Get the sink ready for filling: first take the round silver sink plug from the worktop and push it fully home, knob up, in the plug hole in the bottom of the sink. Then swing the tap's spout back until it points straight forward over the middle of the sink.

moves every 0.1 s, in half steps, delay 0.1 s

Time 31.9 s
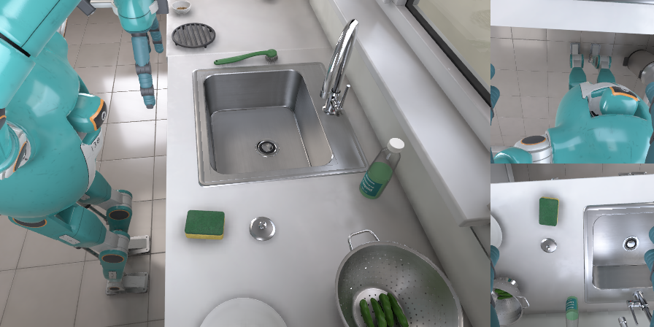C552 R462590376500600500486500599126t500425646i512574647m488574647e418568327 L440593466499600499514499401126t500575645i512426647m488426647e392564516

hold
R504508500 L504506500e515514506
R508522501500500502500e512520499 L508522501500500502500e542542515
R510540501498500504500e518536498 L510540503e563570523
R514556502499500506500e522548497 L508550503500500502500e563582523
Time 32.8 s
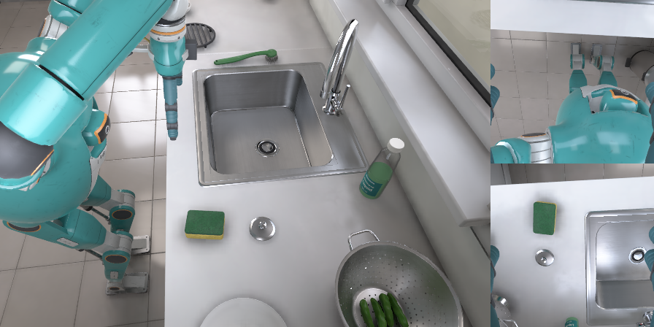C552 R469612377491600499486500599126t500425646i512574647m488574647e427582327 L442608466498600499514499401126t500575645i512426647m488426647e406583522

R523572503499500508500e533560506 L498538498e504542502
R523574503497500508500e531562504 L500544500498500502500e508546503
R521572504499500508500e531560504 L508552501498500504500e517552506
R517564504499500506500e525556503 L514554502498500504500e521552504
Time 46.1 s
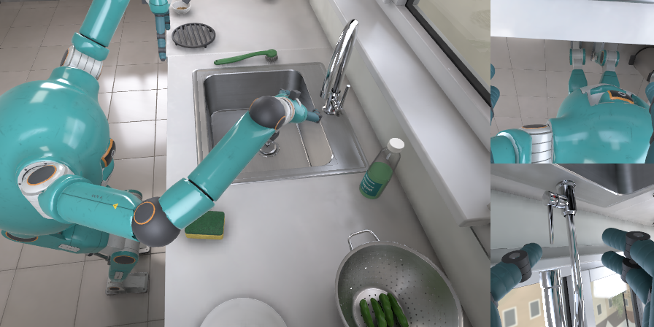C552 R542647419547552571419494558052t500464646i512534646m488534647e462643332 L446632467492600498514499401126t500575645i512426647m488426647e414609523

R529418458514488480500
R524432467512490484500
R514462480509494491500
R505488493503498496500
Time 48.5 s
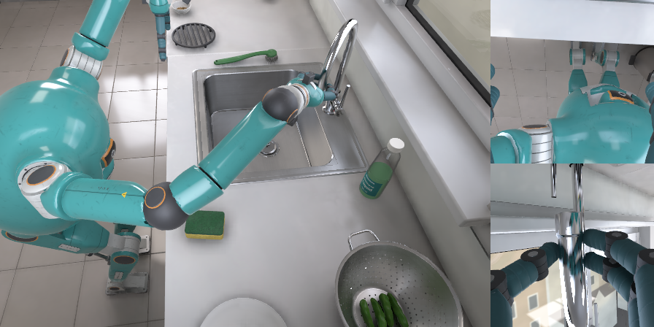C552 R550637429556537574420500560018t500481645i512517647m488516647e465642341 L446632466492600498514499401126t500575645i512426647m488426647e414609523

R444500551500532502500i500492497e472434503
R448502555500532502500e483448524
R451502560500534502500e493460543
R454502566500536502500e500464566
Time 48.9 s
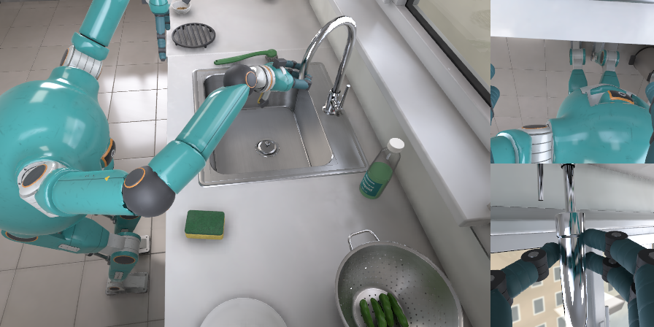C552 R539637439571538559436500577017t500482645i512517647m488516647e460629340 L446632466492600498514499401126t500575645i512426647m488426647e414609523

R459502576500538500500e509478588
R465502579500540500500e517496607
R473502578500538502500e516510615
R482502567500530502500e511516605
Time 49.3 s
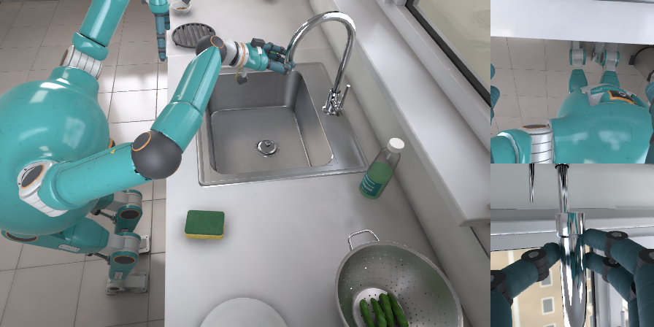C552 R531637454585537537460501592017t500482645i512517647m488516647e461625358 L446632466492600498514499401126t500575645i512426647m488426647e414609523

R488502548500522500500e503516578
R495502523
hold
R500502498502500502500
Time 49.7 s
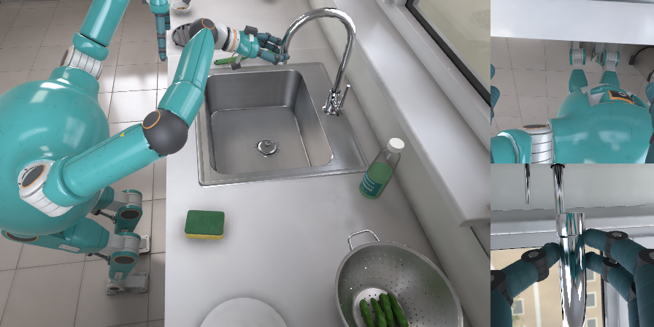C552 R529637462589537526472501596017t500482645i512517647m488516647e462627375 L446632467492600498514499401126t500575645i512426647m488426647e414609523

hold
R500502500
Rt500505498i500494498m500494498
R498502500t500501500i500499500m500499500e504506500
R494500497498498502500t500499500i500501500m500501500e508512497
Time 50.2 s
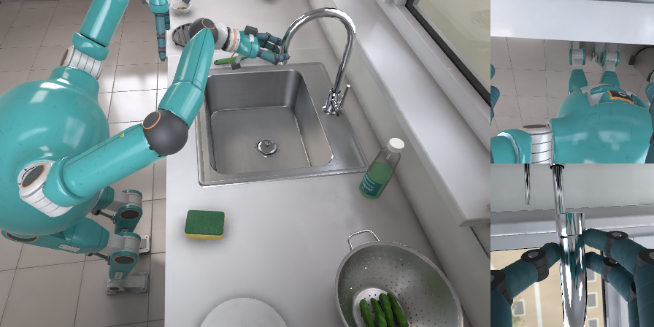C552 R529637462589537526472500596018t500482645i512517647m488517647e462627375 L446632467492600498514499401126t500575645i512426647m488426647e414609523

R481494494495496507500t500498500i500503500m500503500e505508493
R471488489494494513500t500497500i500504500m500503500
R462486482490490519500t500494500i500507500m500507499
R457490479485486526500t500485500i500514499m500515499
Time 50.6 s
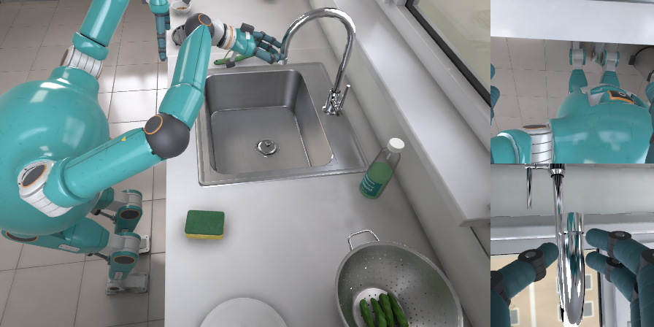C552 R524636460585544527469501595024t500479645i512521647m488520647e462628373 L446632467492600498514499401126t500575645i512426647m488426647e414609523

R459494479483484528500t500483500i500517499m500517499
R463500480484484530500t500488500i500513500m500513500
R465506480484484530500
R469506480484484530500
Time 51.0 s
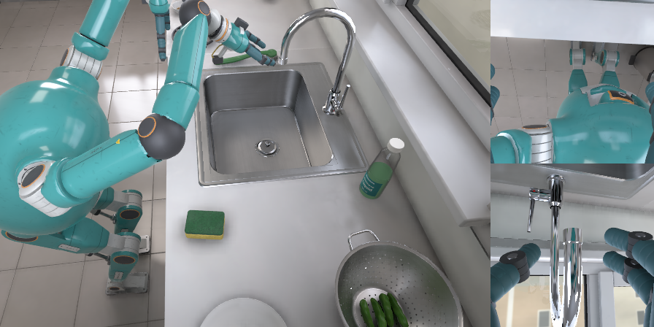C552 R515636456571564530458505590057t500462645i512537646m488537647e461625370 L446632467492600498514499401126t500575645i512426647m488426647e414609523

R471508479484484530500
R472510481484484530500
R472510481484484530500
R474510481484484530500
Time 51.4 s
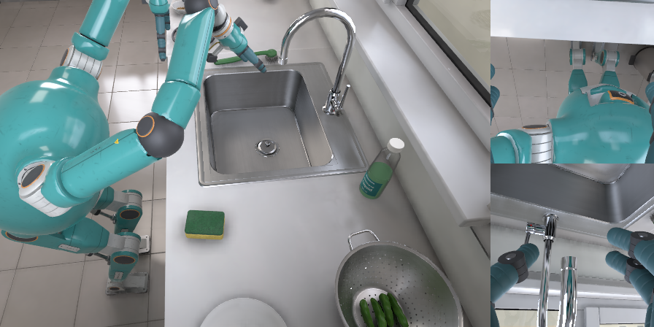C552 R509638451551582528446505584059t500462645i512538647m488538647e460624371 L446632467492600498514499401126t500575645i512426647m488426647e414609523

R474512481484484530500e494494519
R476514481483484528500e492490521
R476512481483484528500
R478510485485486526500
